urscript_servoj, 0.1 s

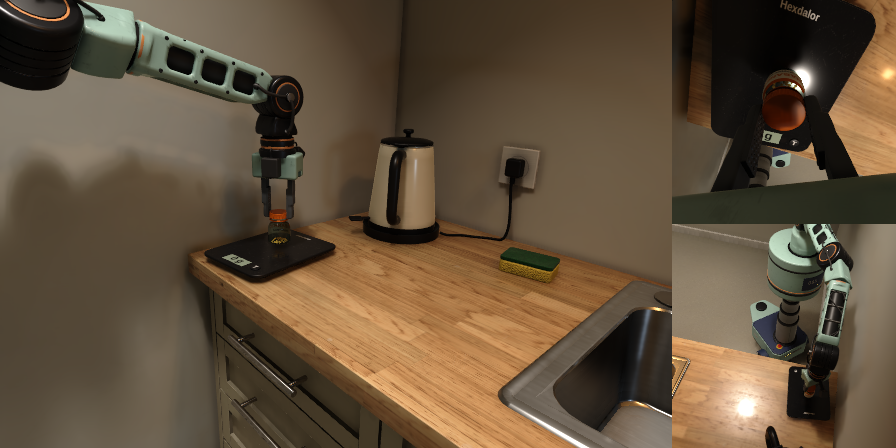R joints 21 79 -45 37 46 74 142, 666 -425 80, 0 0 -100, -16 -99 0, 36. Torso joints 285. Camera -154 -587 338, 95 6 -31, 7 -100 3
servoj([0.3729, 1.3868, -0.7787, 0.6448, 0.7996, 1.2897, 2.4773])
rq_move(142)
set_torso([0.285])

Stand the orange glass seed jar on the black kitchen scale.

servoj([0.3765, 1.4131, -0.7729, 0.6117, 0.8025, 1.2852, 2.4977])
rq_move(172)
